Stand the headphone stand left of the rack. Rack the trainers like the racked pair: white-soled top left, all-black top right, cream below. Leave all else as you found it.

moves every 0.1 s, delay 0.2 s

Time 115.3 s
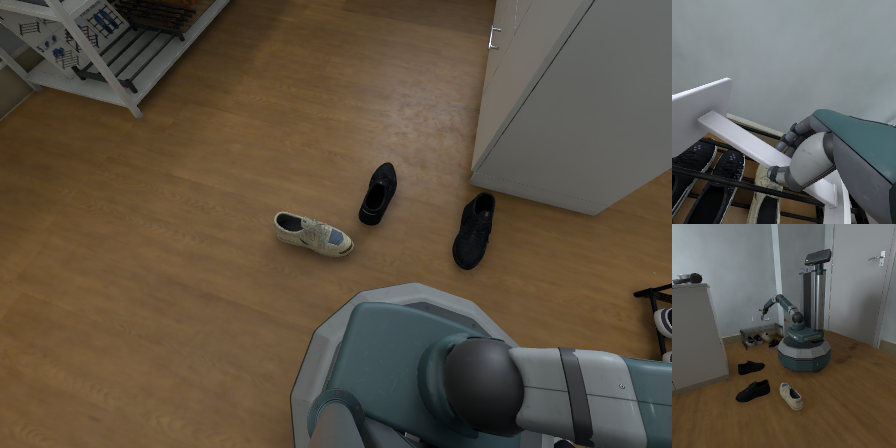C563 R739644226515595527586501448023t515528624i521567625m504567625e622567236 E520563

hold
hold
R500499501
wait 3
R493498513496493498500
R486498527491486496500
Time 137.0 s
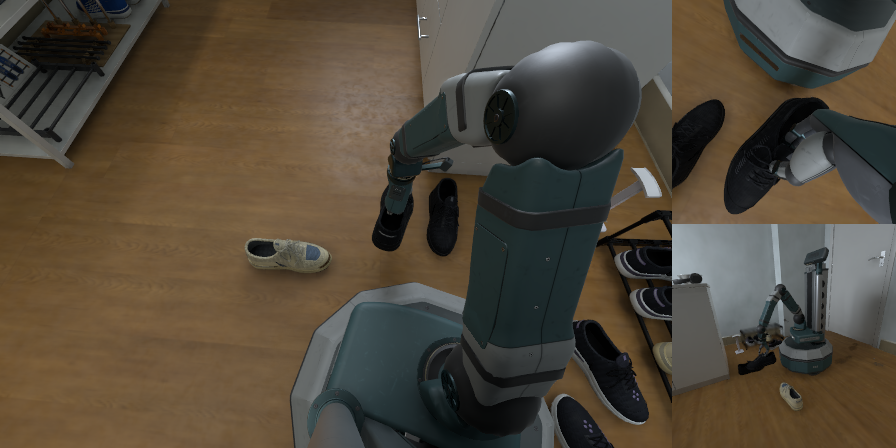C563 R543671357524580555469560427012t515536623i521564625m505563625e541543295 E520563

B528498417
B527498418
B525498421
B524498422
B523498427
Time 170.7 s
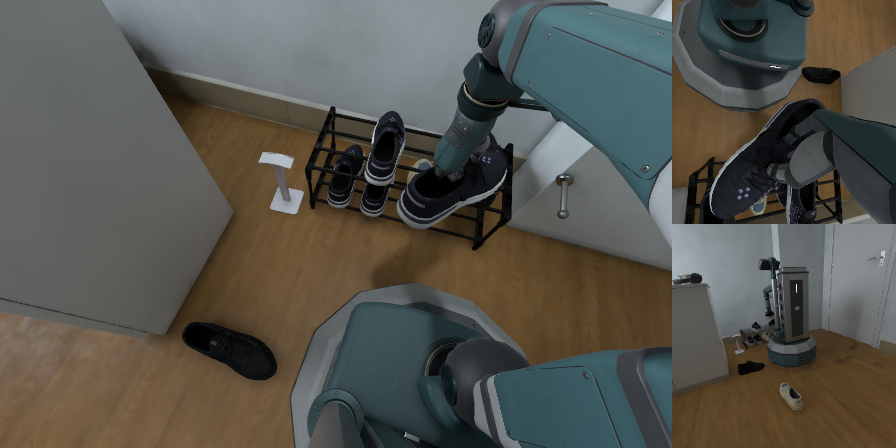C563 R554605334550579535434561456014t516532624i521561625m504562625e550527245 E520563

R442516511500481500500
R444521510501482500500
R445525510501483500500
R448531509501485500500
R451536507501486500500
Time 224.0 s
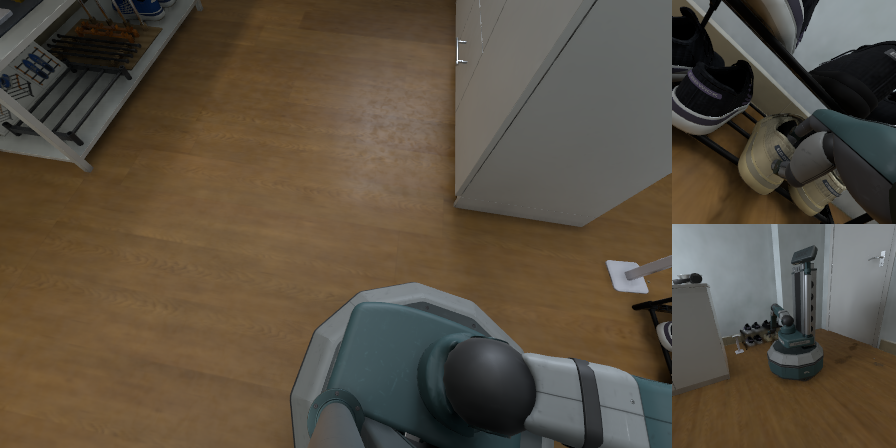C563 R717707209533594492592466478002t515538622i520557624m503555624e630591227 E520563

R500501501500500499500
hold
R500499500
hold
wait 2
R500499500
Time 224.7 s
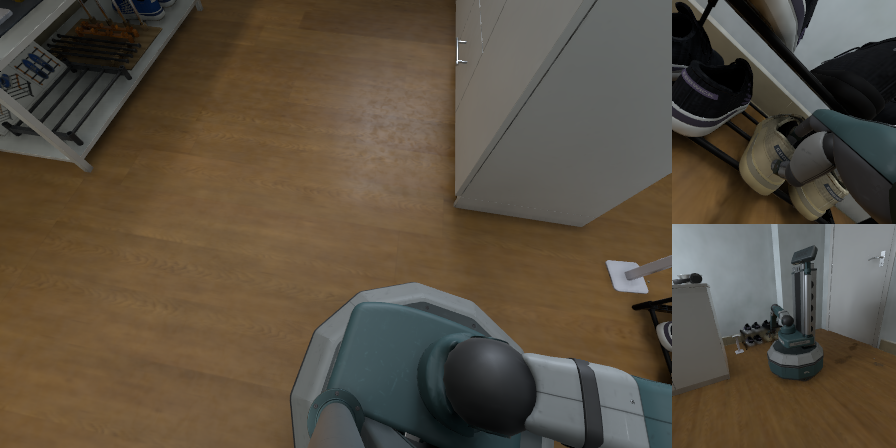C563 R719707209532595492592467477002t515538622i519557624m503555624e630592227 E520563

hold
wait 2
Rt502509498
R500500500500500500500t501504499i501493497m501496498
Rt500499500i500501500m500501500
Rt500497500i500502500m500502500
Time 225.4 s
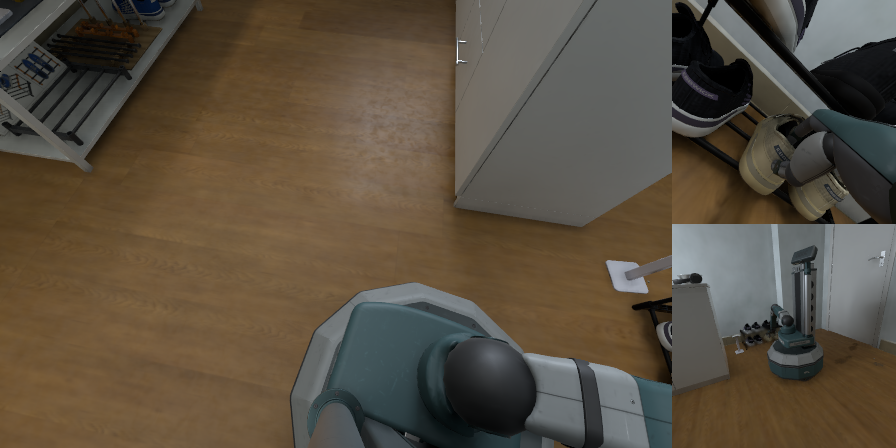C563 R719707209532595492592467477002t515538622i519557624m503555624e630592227 E520563

Rt500495501i499504500m499504500
Rt500485502i500511500m500511500
Rt501469502i501527500m500527500
Rt501475501i501523500m501522500
Rt500485500i501514500m501516500
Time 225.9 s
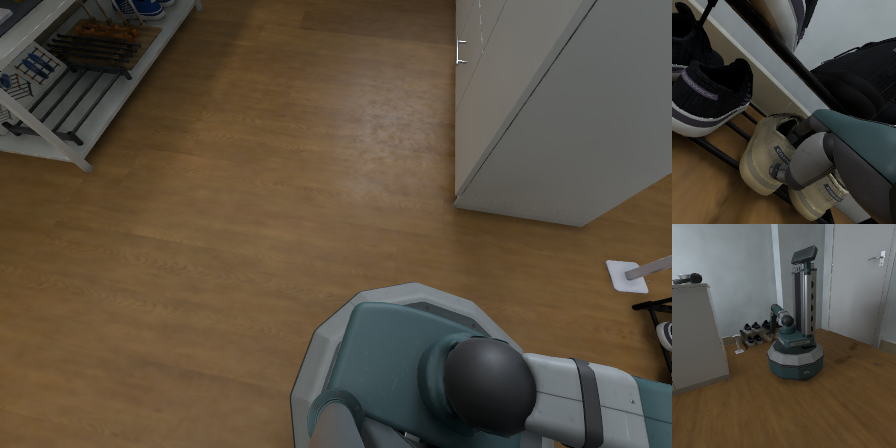C563 R719707209532595492592467477032t515523624i520572625m503570625e630592227 E520563

Rt500496500i501503500
hold
hold
hold
R499500500499500496500
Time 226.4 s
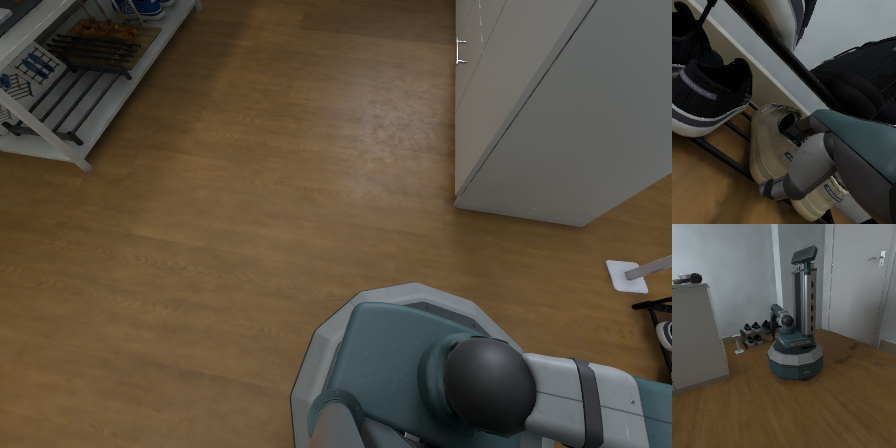C563 R719707209532595492592467477062t515508624i521586625m504585625e630592227 E520563

R498501501498500490500
R497502501497500486500
R497501501496500484500
R497500501496500483500
R497499501496500483500
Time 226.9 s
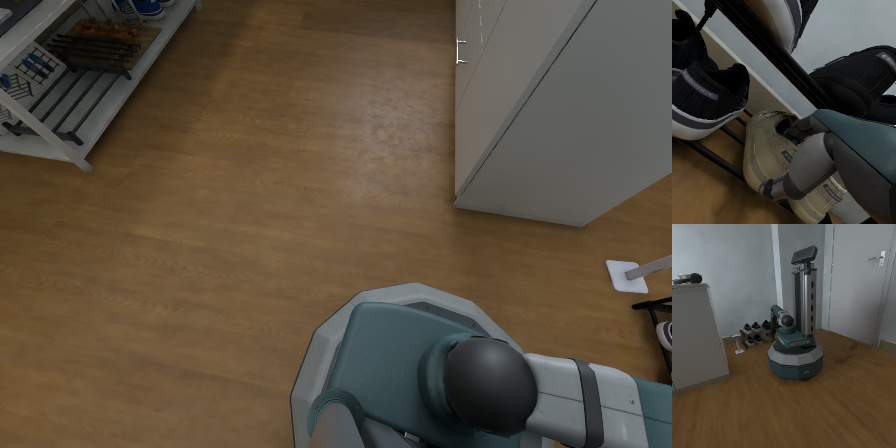C563 R718707209548587488585451479062t515508624i521585625m504585625e631596227 E520563

R495495501496500484500
R493489502497500487500
R490487502498500490500
R488489503498500493500
R483493504
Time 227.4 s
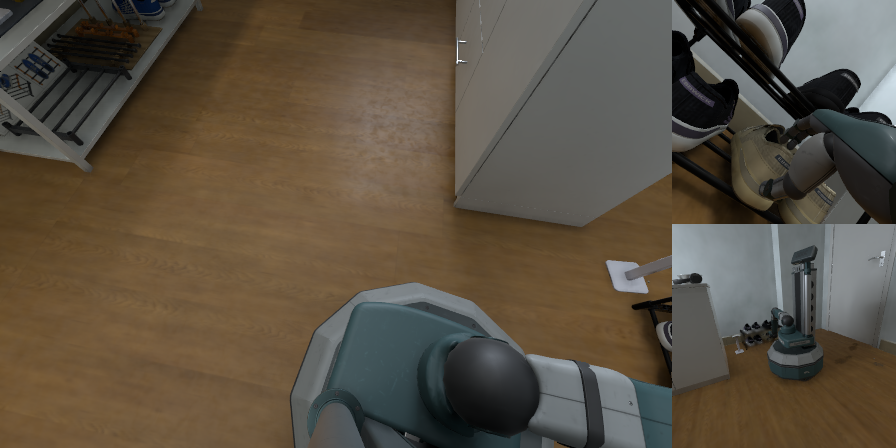C563 R716704210567573484571432482062t515508624i521585625m504585625e632602226 E520563

R477496507
R468495509501500502500
R460491511502500506500
R456480511502500511500
R457468510503500515500
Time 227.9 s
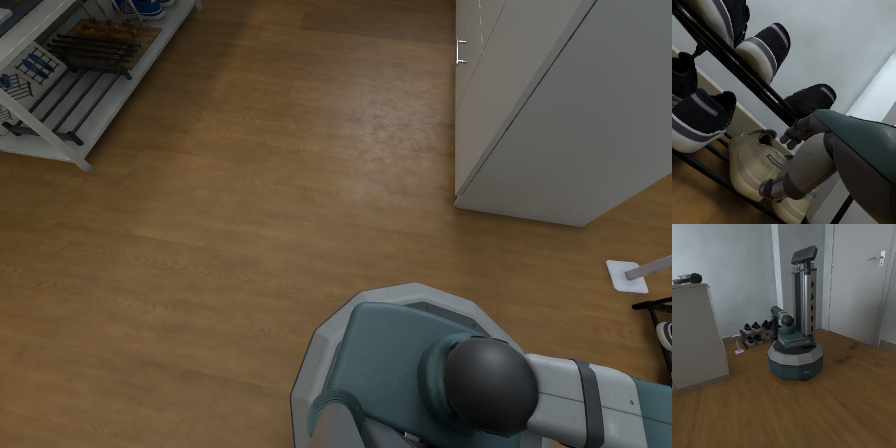C563 R704700213568571484569430483062t515508624i521585625m504585625e631597227 E520563

R461460509504500516500
R465458508504500516500
R469460507504500515500
R473463506503500514500
R477468505503500512500
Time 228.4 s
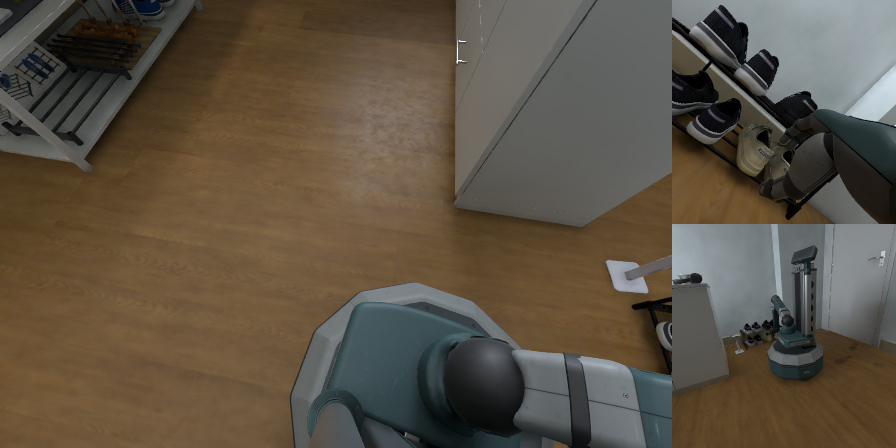C563 R683683218549586488584450479062t515508624i521585625m504585625e621568229 E520563

R480473504503500510500
R483478503502500508500
R487483502501500507500
R492489502501500505500
R497495501
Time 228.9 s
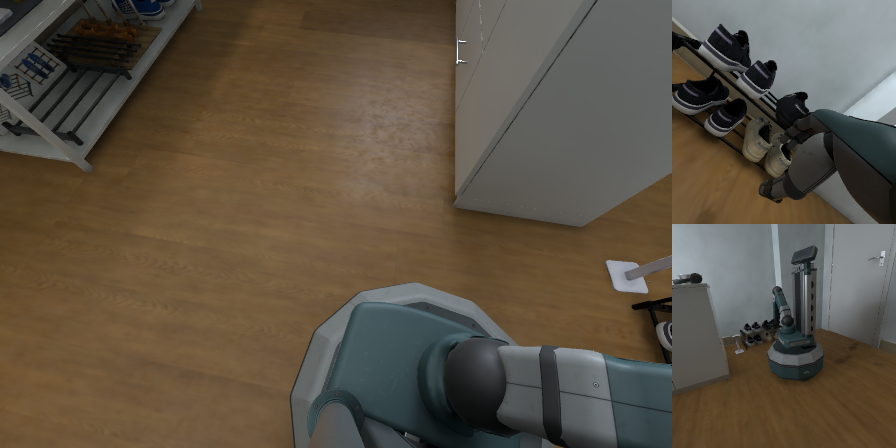C563 R672669220533594492591466477062t515508624i521585625m504585625e603546233 E520563

hold
hold
R500500500
hold
hold
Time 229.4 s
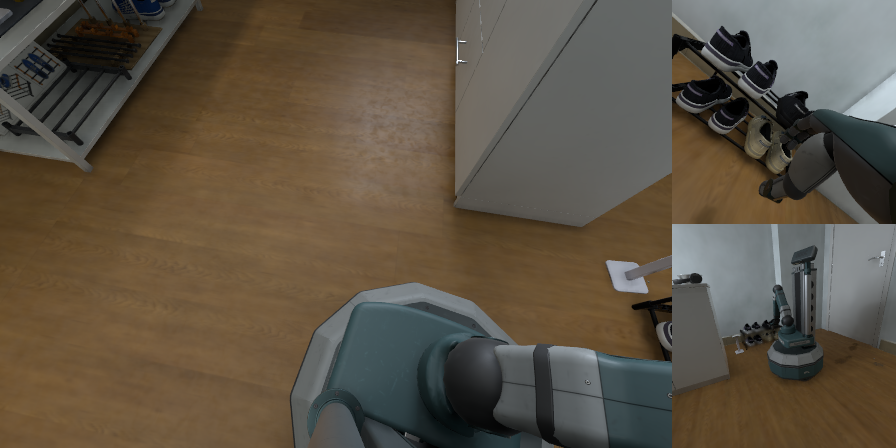C563 R670667221530595493592469477062t515508624i521585625m504585625e598543235 E520563

hold
hold
hold
hold
hold
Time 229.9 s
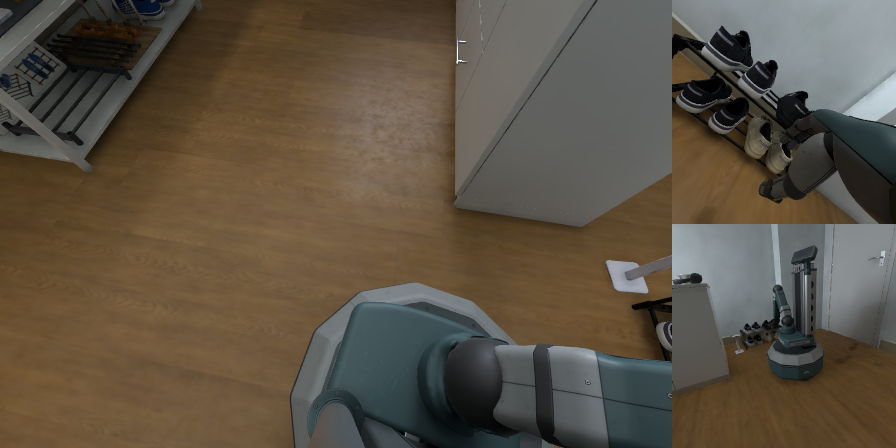C563 R670667221530595493592469477062t515508624i521585625m504585625e598543235 E520563

done
